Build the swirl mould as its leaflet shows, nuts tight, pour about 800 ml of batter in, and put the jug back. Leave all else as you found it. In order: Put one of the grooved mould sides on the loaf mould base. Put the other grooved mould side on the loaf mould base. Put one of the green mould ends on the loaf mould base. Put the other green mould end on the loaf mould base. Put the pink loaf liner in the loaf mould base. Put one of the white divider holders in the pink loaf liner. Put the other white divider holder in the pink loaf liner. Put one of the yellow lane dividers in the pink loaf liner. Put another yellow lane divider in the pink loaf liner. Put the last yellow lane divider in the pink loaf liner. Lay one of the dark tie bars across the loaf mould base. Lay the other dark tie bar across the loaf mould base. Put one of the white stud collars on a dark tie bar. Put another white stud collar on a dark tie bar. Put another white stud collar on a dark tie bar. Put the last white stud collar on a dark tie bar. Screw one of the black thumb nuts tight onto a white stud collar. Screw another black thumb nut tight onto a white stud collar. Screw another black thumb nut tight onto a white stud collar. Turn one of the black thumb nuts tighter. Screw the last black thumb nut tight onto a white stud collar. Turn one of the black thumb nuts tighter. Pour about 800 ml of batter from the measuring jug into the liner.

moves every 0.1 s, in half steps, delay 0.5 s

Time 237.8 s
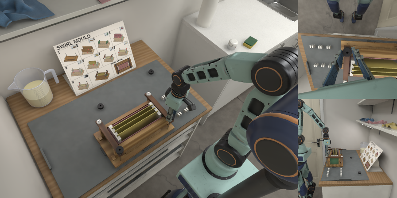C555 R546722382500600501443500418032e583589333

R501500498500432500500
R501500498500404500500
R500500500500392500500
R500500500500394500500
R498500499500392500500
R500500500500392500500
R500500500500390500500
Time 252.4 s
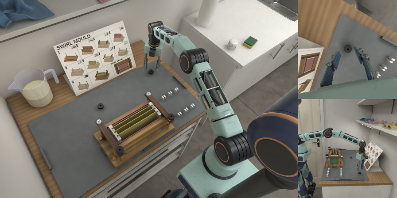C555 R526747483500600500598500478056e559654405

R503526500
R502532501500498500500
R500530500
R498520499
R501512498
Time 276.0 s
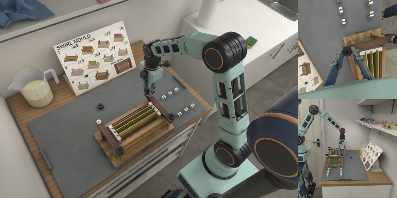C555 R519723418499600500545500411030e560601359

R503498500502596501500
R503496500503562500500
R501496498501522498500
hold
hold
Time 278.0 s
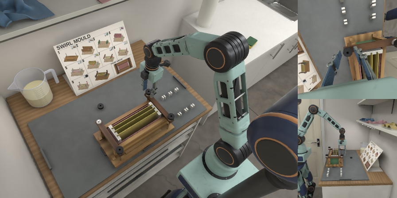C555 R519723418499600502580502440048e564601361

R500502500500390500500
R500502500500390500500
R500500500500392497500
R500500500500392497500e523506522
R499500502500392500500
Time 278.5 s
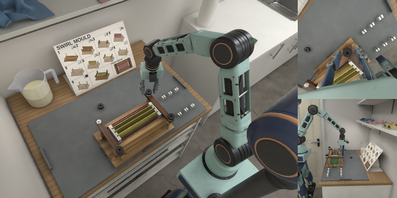C555 R519722418499600501596500527048e567601364

R502500501500392500500
R501500498500390500500
R500500500500392500500
R500500500501392498500
R500500500501390498500
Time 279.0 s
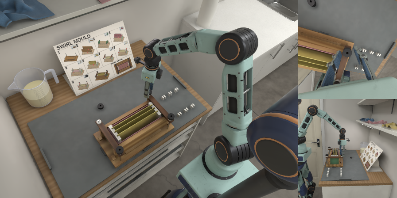C555 R519723418499600501517499599048e574603370

R500500500500404500460
R500500500500480500460
R500502500500560500460
R498500499500598500464
R498500499499604502500
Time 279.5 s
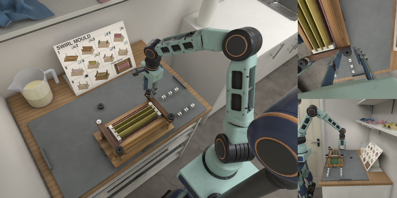C555 R519722418499600502431498573048e579604374

R497500500499604502500e482494484
R497500500500604500500
R497500500500606500500
R496500502500606500500
R496500502502604501500
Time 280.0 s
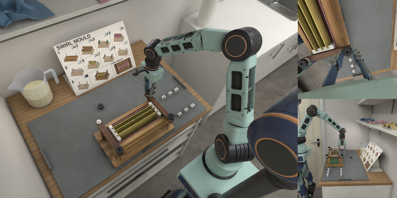C555 R519723418499600501457498590032e577604373

R496500502502604501500
R496498505500604503500
R496498505502604501500
R496498505502604501500
R499498504502604501500
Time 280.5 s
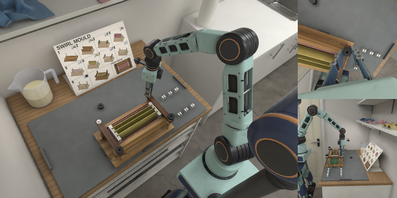C555 R519723418500600501551499586031e571602368

R499498504502604501500
R499498504502604501500
R499498504502606501500e488498489
R500498503502606501500
R500498503502604501500
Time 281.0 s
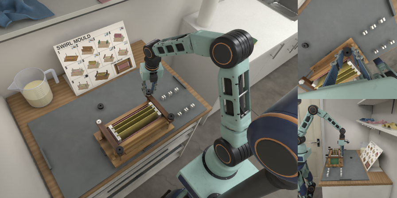C555 R519723418500600501600500507030e566602364

R500498503502602501500
R500498503502604501500
R500498503502604501500
R502498501502602501500
R502498501502606501500
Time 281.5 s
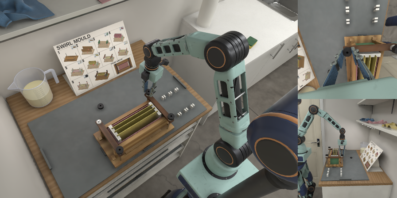C555 R519723418500600500569501428030e563601361

R502498501502606501500
R502498501502596501500
R500496500502560501500
R500496500503520500500
hold
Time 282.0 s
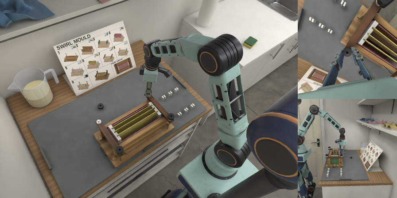C555 R519723418499600500479500402030e558602358

hold
hold
hold
hold
R500492500
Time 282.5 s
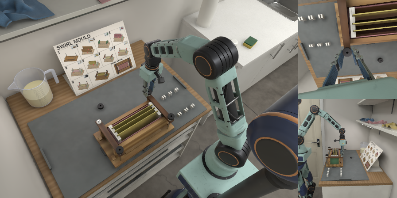C555 R519723418499600501430500428030e554602355

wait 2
R501494498503484500517
R501494498503464500500
R501494498501436498500
R501494498501410498500
R501494498503396500500
R503494500503394500500e526496515
R503500500501394498500
R500504500500396497500
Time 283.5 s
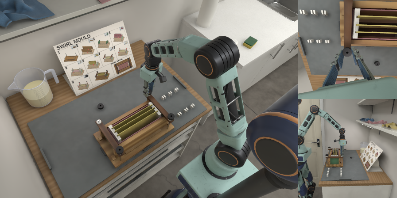C555 R519723418499600501445500417030e555602355

R498502499500394500500
R501500498500394500500
R503500500500394500500
R500500500500394497500
R500500500501396498500
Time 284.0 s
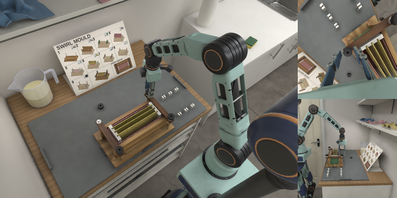C555 R519722418500600501546502411047e561601359

R500500500500394500500
R500500500498396499500
R500502500498396499500
R500502500500396500500
R500500500500394500500e524504518
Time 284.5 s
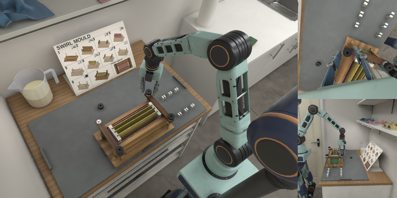C555 R519722418500600502598501480047e565601362

R500500500501394498500
R500500500501394498500
R500500500500394500500
R500500500500394500500
R502500501498394499500
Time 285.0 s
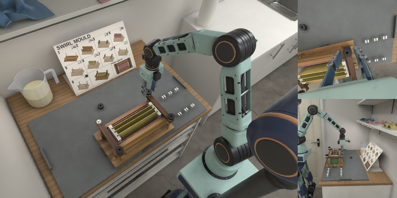C555 R519722418499600501571500571047e569602366

R501500498500396497500e525510524
R500500500500396500500
R500500500500396500500
R500500500500394500500
R500502500500410500460
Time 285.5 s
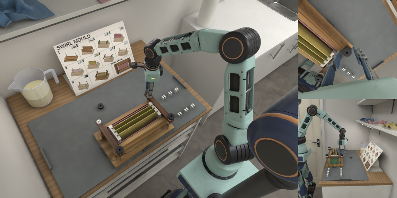C555 R519722418499600501479498598047e575603371

R500502500500480500460
R500500500500560500460
R498498499500598500463
R500498500500604500500
R500498500500604500500
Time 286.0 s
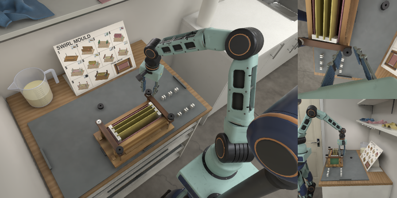C555 R519722418499600501405499531046e583607378

R500498500500602500500
R498498499500604500500
R497498500502604501500
R499498502502602501500
R499498502502602501500
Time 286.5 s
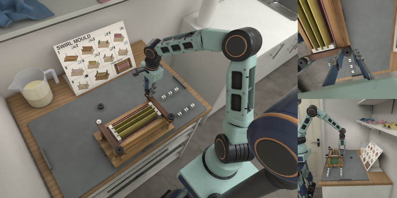C555 R519722418499600501453499588031e577604373

R499498502502604501500
R499498502502604501500
R499496502500604503500e488496489
R499496502500604503500
R499496502500602503500
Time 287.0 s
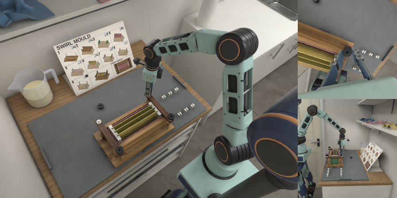C555 R519723418500600501546499589031e571602368

R500496503502602501500
R500496503502604501500
R500496503502604501500
R500496503502602501500
R500496503503604502500
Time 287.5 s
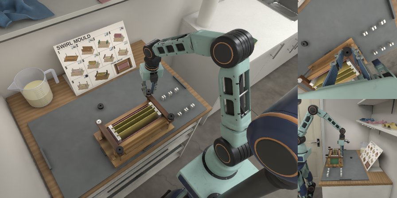C555 R519723418500600501598500522031e568602365

R500496503503604502500
R502496501502604501500
R502496501502606501500
R502496501502602501500
R500496500502566501500
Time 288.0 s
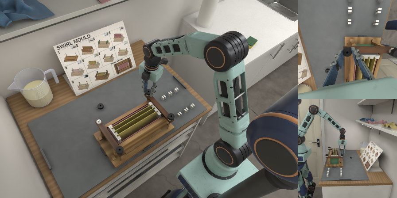C555 R519723418500600500567500426031e562601361

hold
hold
hold
R499498502501536498500
R499498502500566500500
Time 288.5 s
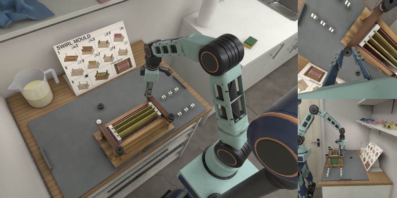C555 R519723418499600501493501400033e558601357

R500498500502548501500
R500498500502522501500
hold
hold
hold
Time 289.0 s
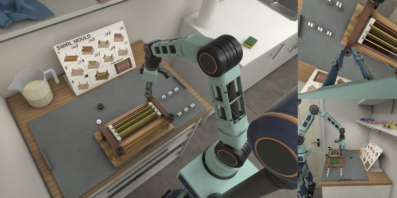C555 R519722418499600501472501404031e557602357

hold
hold
R501500498
hold
hold
R501500498500504500519
hold
R500500500501504498500
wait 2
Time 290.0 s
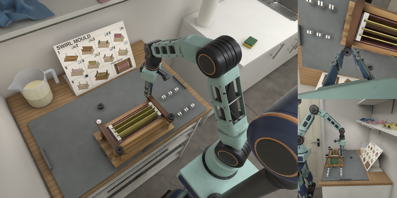C555 R519722418499600501460501408031e556601356

hold
R502494501500476500500
R500486500500434500500e524494511
R501476498497406500500
R503470500497396500500
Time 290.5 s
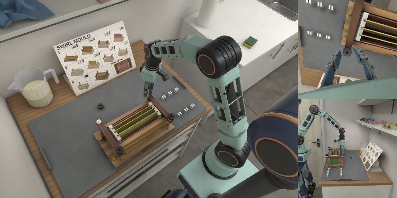C555 R519722418499600502458501409050e556601355

R504472495500394500500
R510478487500394500500
R516484479500396500500
R519494474500396500500
R524500468498394499500
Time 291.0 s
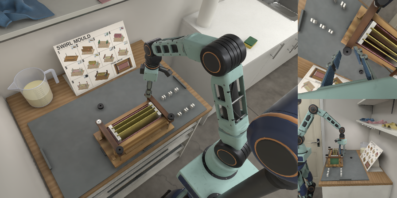C555 R519720418499600501498501400050e560600357

R527500463498394499500
R529500461500394500500
R532500457500394500500
R533500455498396499500
R535500453498396499500
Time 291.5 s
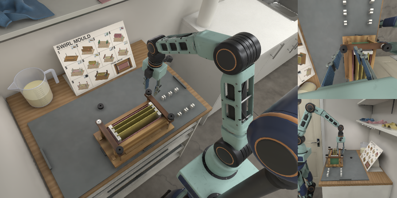C555 R523715413499600501588501452050e569596354

R536500452498392499500
R535500453498394499500
R532500457498396499500
R532502457498394499500
R530500460498394499500
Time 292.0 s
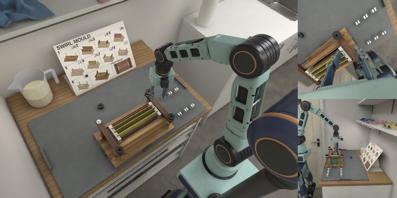C555 R530715403500600501593500537050e576593348

R527500463499394502500
R523500470499396502500
R521500476498396499500
R514504481498394499500
R510512487500394500500
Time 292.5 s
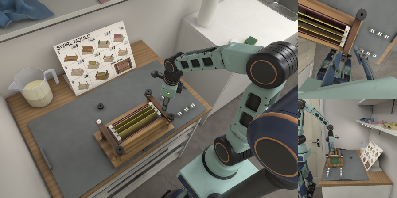C555 R540715389500600501509499600050e584589335

R505520494500396500500
R501526498500394500500
R499528502500394500500
R499526502500396500500
R501520498500418500500
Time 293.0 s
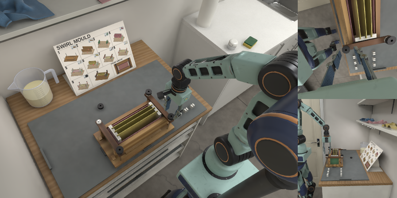C555 R545715383500600500429500570050e586589329

R501510498500460500500
R500502500500490500500
hold
hold
hold
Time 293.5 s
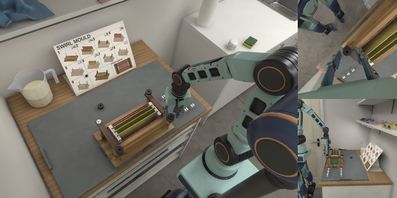C555 R546722382500600500404500472050e584589335

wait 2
R500502500
hold
R500500500
hold
R500500500500500500497
R500500500
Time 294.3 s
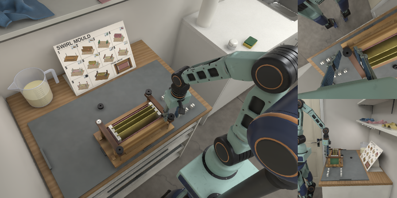C555 R546723382500600500407500463050e584589335

R500498500500506500460
R500498500500544500460
R500498500500584500460
R500500500500602500500
R500500500500606500500
R499500502500608500500
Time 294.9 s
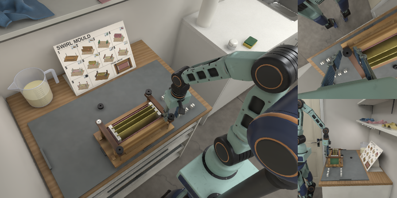C555 R546723382500600500407500463045e584589335

R497500500500608500500
R497500500501608498500
R497500500501606498500
R499500502500604500500
R499500502502608501500
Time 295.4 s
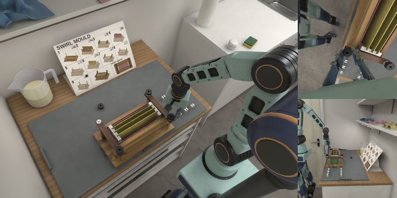C555 R546723382500600500413500550031e584589335

R499498502502608501500
R499498502502608501500
R497498500502606501500
R497498500502608501500
R499498502501606498500
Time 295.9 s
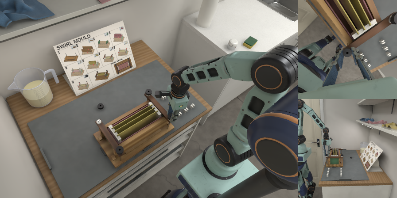C555 R546723382500600500483500599031e583589335

R499498502501606498500
R499498502501610498500
R499498502501610498500
R499498502501610498500
R499498502501606498500
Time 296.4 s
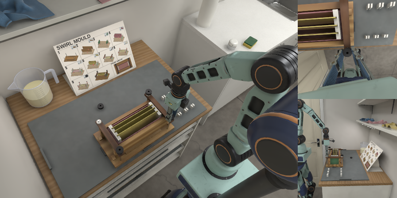C555 R546723382500600500573500568030e583589335

R499498502501608498500
R498498499500612500500
R498498499500610500500
R499500502500610500500
R499500502500610500500
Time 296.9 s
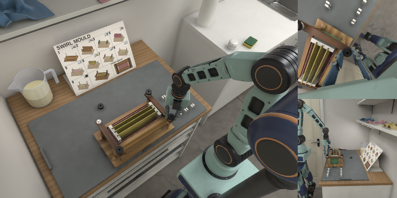C555 R546723382499600501595501469032e583589334

R499500502502612501500
R500500500502612501500
R500500500500602500500
R502500501500564500500
R502500501500528500500
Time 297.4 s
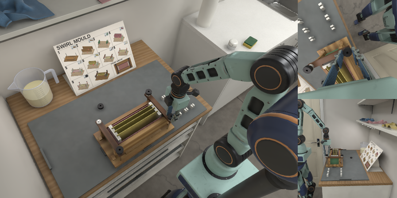C555 R546723382500600500535500406033e583589334

hold
hold
R501500498501488498516
R501500498501468498500
R500500500500436500500
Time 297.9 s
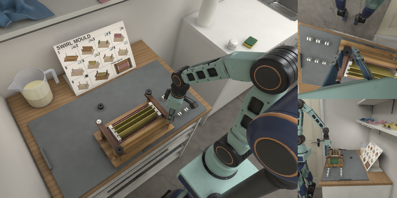C555 R545723382499600500460500408032e583589334

R500500500498410499500
R500500500498398499500
R500500500500396500500
R500500500499394502500
R500500500499396502500
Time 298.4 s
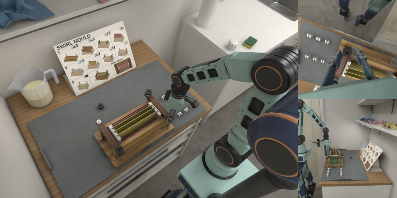C555 R546723382500600501476501403049e583589334

R500500500500394500500
R500500500500394500500
R500500500500394500500
R500500500500394500500
R500500500500394500500
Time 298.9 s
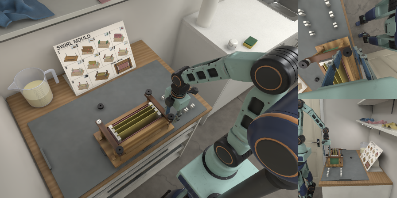C555 R546723382500600500565500424048e583589334

R500500500500408500460
R500500500500474500460
R500500500500540500460
R500500500500544500460
R498500499500520500500
